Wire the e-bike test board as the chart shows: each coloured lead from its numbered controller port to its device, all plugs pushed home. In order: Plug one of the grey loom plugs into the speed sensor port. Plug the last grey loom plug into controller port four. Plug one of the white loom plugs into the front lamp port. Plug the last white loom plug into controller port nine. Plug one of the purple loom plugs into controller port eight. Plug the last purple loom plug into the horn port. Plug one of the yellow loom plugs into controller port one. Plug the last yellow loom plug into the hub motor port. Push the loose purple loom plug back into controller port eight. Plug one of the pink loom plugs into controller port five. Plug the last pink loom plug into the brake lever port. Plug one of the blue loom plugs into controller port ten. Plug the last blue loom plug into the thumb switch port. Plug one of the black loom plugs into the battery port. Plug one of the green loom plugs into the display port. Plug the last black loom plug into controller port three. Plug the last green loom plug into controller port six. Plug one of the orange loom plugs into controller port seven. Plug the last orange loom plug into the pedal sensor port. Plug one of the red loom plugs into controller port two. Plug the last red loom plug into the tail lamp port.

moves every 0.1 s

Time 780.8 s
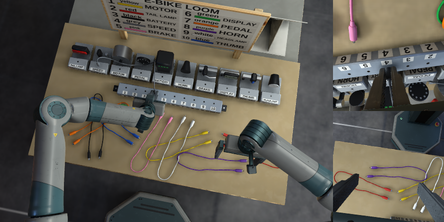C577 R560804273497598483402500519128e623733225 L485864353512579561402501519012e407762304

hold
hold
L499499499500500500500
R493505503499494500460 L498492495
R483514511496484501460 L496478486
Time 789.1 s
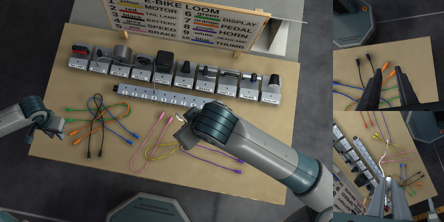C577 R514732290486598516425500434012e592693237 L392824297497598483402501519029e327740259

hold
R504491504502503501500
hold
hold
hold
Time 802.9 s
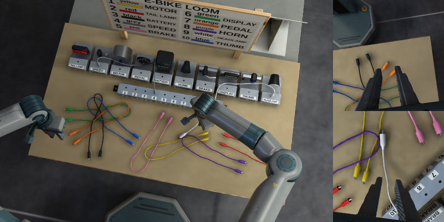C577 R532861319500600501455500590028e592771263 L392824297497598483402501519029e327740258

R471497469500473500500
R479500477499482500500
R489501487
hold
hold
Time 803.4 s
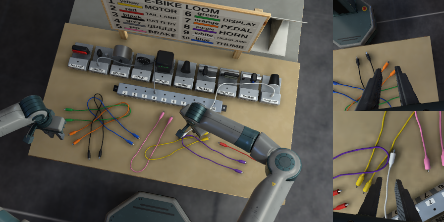C577 R526862313500600500438500579028e591770263 L392824297497598483402501519029e327740259

hold
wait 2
R501515498500500501490
R502531497
R502538497
R501532498
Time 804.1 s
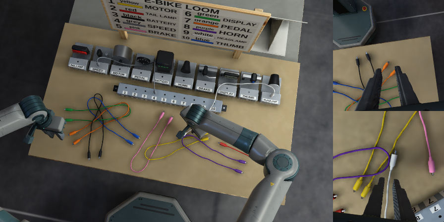C577 R526869312500600500438500579018e590774263 L392824297497598483402501519029e327740259

R501520499
hold
R501503498
hold
hold
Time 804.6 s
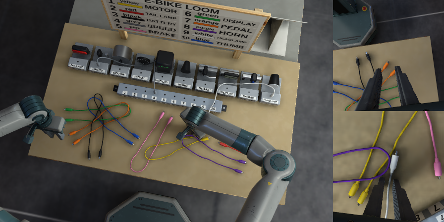C577 R526874312500600500438500579018e590778263 L392824297497598483402501519029e327740259

R501499499500500500482
hold
hold
hold
R500499500501501500500
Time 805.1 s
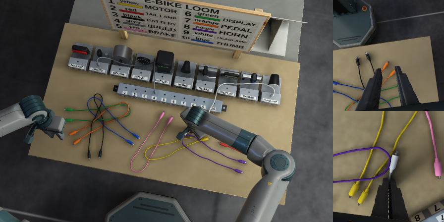C577 R526874312500600500438500579003e590778263 L392824297497598483402501519029e327740259

R496497506501507500500e492498506
R492494513500515500500
R489494518500520500500
R488496519500521500517
R491498513501515500500
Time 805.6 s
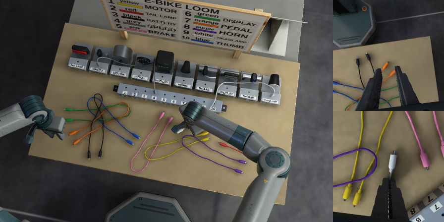C577 R523873317500600500454500589008e585777266 L392824297497598483402501519029e327740259

hold
R499499502
R501496500500501500508
R501480500
R500464499500500500500
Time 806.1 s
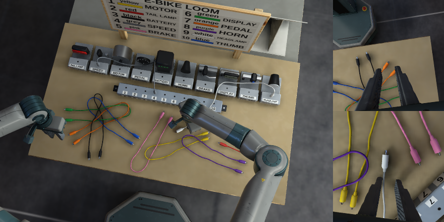C577 R522872319500600500461500592028e584777267 L392824297497598483402501519029e327740259

R500465499
hold
R501491498
hold
hold
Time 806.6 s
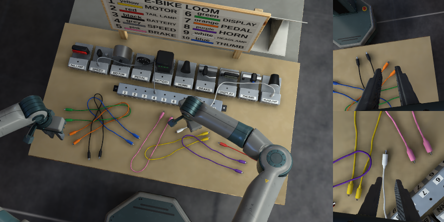C577 R521863319500600500461500592028e585773267 L392824297497598483402501519029e327740259

hold
R501498498496499510500e508505494
R502497496491499520500
R504496496488499528500
R504495496487498531500
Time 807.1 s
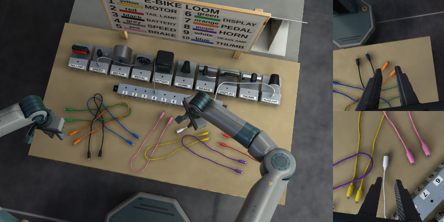C577 R522862318484598492460501591028e590775263 L392824297498598483402501519029e327740259

R503495497487498532500
R502495497487498532500
R501496496487499532500
R502496496487499532500
R503499495487498529500
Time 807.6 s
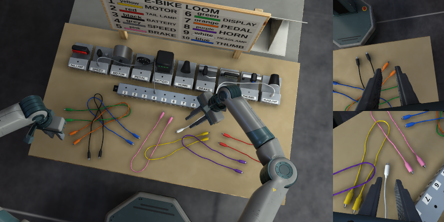C577 R523861317445579474457500590028e592788258 L392824297497598483402501519029e327740259

R504502494489498525500
R503502495493499516500
hold
R501500497499500503500
R500499498
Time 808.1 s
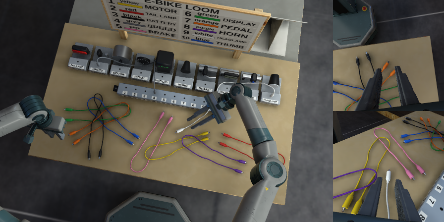C577 R524861316429562466456500590028e586796258 L392824297497598483402501519029e327740259

hold
hold
R489506493
R477514488e496508499
R470520484499500500500
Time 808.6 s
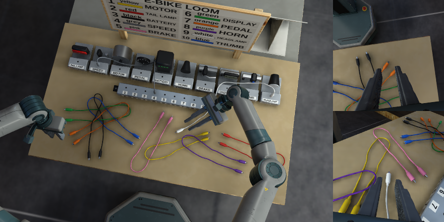C577 R520864314429562466456500590028e586797258 L392824297497598483402501519029e327740259

R471522485
R478521488
R486518492
R493511495
hold
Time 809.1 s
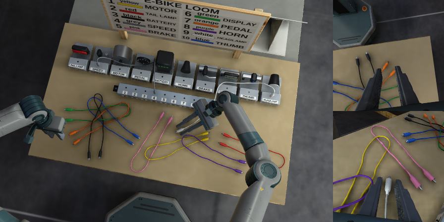C577 R512872311429561465456501590028e584802257 L392824297497598483402501519029e327740259

R500501498
R500500498501500500472
hold
R501500498
hold
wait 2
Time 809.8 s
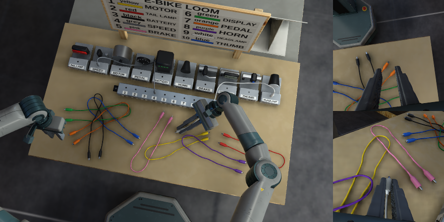C577 R512872311429561465456500590012e584802257 L392824297497598483402501519029e327740259

R503484501501499496500
R506469504504497492500
R510455509509493483500
R512454512513489476500e508444518
R515458515517487471500e502438522
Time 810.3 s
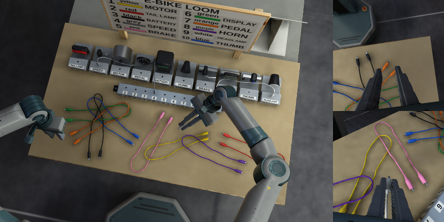C577 R515859314445577468449500586012e588791259 L392824297497598483402501519029e327740259

R518464518520486469500
R521470520522485469500
R522474522523485469500
R523479523524485470500
R523481524525486471500
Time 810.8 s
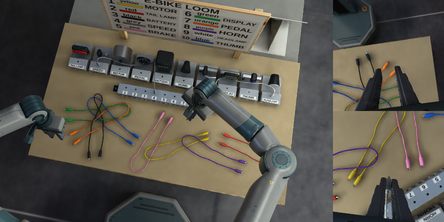C577 R523849323488599489432500574012e587769266 L392824297497598483402501519029e327740259

R524484525527485473500
R525486526528485474500e495471505
R527488527529485475500 Le501502502
R528491528530485476500
R529499530531486478500
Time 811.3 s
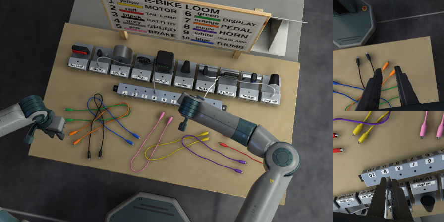C577 R533844334522593529419500558012e586758267 L392824297497598483402501519029e327740259

R527509530530486480500e503508498
R520525524523489486500e500521499
R512538515515493491500e495530501
R506540508e493529502
R502535503
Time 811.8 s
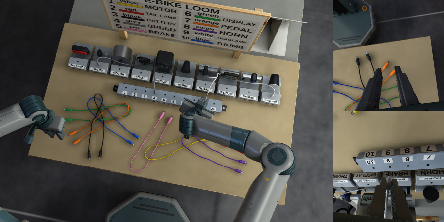C577 R540856342531578554413500549012e586765267 L392824297497598483402501519029e327740259

R501522500
hold
hold
hold
hold
R501501499
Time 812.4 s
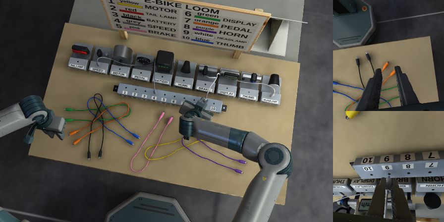C577 R540860342531578555412500548012e585769267 L392824297497598483402501519029e327740259

R501504498
R501507498
R501510498
R500513498
R501515498
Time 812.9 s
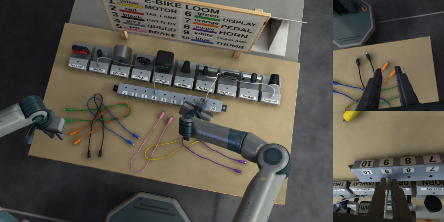C577 R540862342531577555413500549012e585771267 L392824297497598483402501519029e327740259

R501514498
R501511498
R501503499
R501499499
R501498499
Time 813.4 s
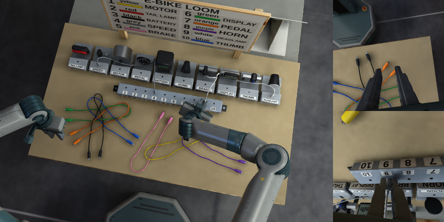C577 R540864342531577555413500548012e584773267 L392824297497598483402501519029e327740259

hold
hold
hold
hold
R501498498500500500516
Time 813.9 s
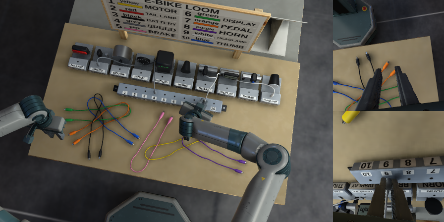C577 R540864342531578555412500548012e585772267 L392824297497598483402501519029e327740259

hold
hold
hold
R500497498
R495484490e501489501
R491469480500499501500e506480499
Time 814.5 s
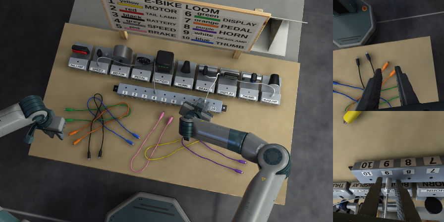C577 R539862341531578555413500548028e585771267 L392824297497598483402501519029e327740259

R490459467495493503500e519466492
R494458457488486506500
R501466452481478508500
R507476451476474508500
R512486453473472507500
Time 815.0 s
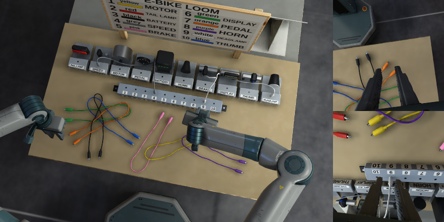C577 R538848326515588545405501530028e598757259 L392824297497598483402501519029e327740259

R514493455472471506500
R515498458472471504500
R516501460472471502500
R517503462471471500500e499491500
R517503463471471498500
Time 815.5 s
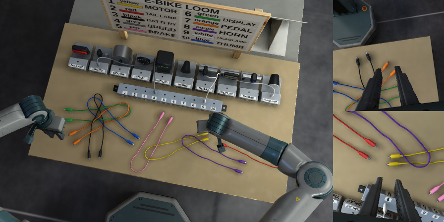C577 R543847311501599515400502494028e606750252 L392824297497598483402501519029e327741259

R517503464472471495500
R516503463473471493500
R517504463474471490500
R517504463475471488500
R517504463476471485500
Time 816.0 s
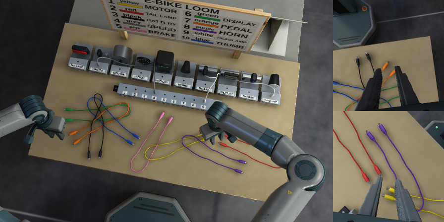C577 R551849295513596477413500451028e599750258 L392824297497598483402501519029e327741258

R518504462477471483500e463503528
R519505461479471481500
R521506460480471480500
R523511459482471478500
R524516460484472478500
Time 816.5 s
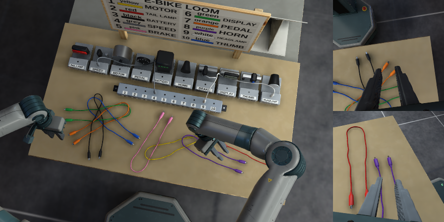C577 R559852280549579463440500420028e586752267 L392824297497598483402501519029e327740259

R524524466488476480500
R521528474491481484500
R515523484495488490500
hold
hold
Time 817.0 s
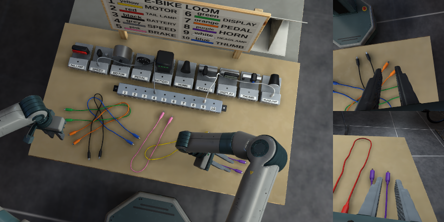C577 R566861270573562470462500408028e576761272 L392824297497598483402501519029e327740259

hold
hold
hold
hold
R512507494500499500500e504502498
R522515490500497500500
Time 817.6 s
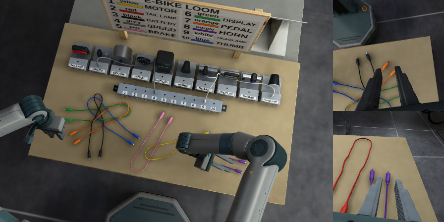C577 R567863269573561470463500407028e576762272 L392824297497598483402501519029e327740259

R529521487
R528523488500497500500e520519488
R521521491e517521489
R514517494e514521490
R507511496e507516494
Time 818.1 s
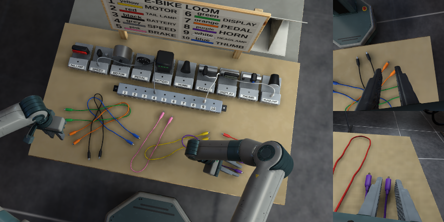C577 R576871266574561472465500406028e583768268 L392824297497598483402501519029e327740259

hold
hold
R501500499501500500472
hold
hold
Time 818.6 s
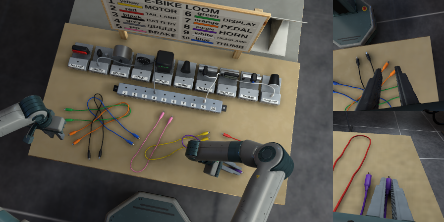C577 R577872266574561473466500406012e584770268 L392824297497598483402501519029e327740259

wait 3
R497485505501502503500
R493469512502505506500
R486454524505511512500
R480449533509518518500
R474453541513523522500
